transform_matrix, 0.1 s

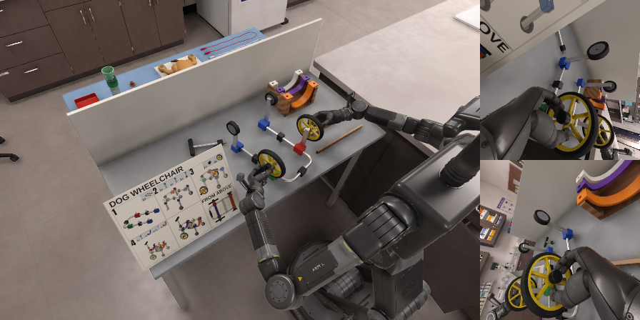R 529 -103 160, -21 98 0, 89 20 -42, 36, tips 15 21 124, 24 72 125, 6 72 125, -10 40 66, -21 39 60. L 457 226 162, 20 -98 1, -70 -14 70, 37, tips 15 -21 124, 23 -72 125, 7 -72 126, -10 -41 66, -21 -39 59. Base. Camera -42 749 1179, 47 -36 -81, -57 -82 3
right matrix: 0.413 0.885 -0.215 0.529 0.089 0.195 0.977 -0.103 0.907 -0.422 0.001 0.160; gripper: 0.036; thumb: 0.015 0.021 0.124; index: 0.024 0.072 0.125; middle: 0.006 0.072 0.125; ring: -0.010 0.040 0.066; little: -0.021 0.039 0.060
left matrix: 0.683 -0.703 0.200 0.457 0.144 -0.139 -0.980 0.226 0.716 0.698 0.007 0.162; gripper: 0.037; thumb: 0.015 -0.021 0.124; index: 0.023 -0.072 0.125; middle: 0.007 -0.072 0.126; ring: -0.010 -0.041 0.066; little: -0.021 -0.039 0.059
base: 0.000 0.000 0.000

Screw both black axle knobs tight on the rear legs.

right matrix: 0.059 0.975 -0.215 0.529 0.014 0.214 0.977 -0.103 0.998 -0.060 -0.001 0.159; gripper: 0.037; thumb: 0.016 0.020 0.124
left matrix: 0.926 -0.313 0.211 0.458 0.200 -0.065 -0.978 0.227 0.320 0.947 0.002 0.162; gripper: 0.036; thumb: 0.014 -0.021 0.124; index: 0.023 -0.073 0.125
